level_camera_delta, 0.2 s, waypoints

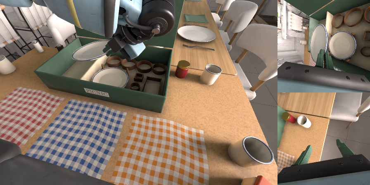R 469 191 247, -8 90 42, 98 0 18, 81. L -100 205 349, -64 65 41, 59 76 -28, 4. Base. Head 14 50. Camera 390, 0 77 64, 100 0 0

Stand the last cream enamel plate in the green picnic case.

R500500500500500501500 L541530498502489500496 B500500500 E500501
